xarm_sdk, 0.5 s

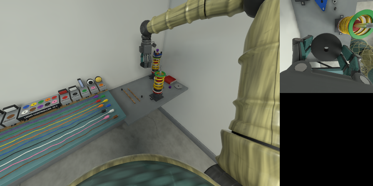R 815 -194 1021, 1 -1 -100, -100 -8 -1, 85. Base. Camera 132 -17 1342, 73 -14 -67, -19 -98 0
arm.set_servo_cartesian([814.9, -194.3, 1021.0, -179.2, -0.5, -85.4])
arm.set_gripper_position(648)
base.move(0.0, 0.0, 0.0)

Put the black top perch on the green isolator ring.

arm.set_servo_cartesian([758.5, -258.4, 1080.7, -179.4, -0.5, -85.5])
arm.set_gripper_position(562)
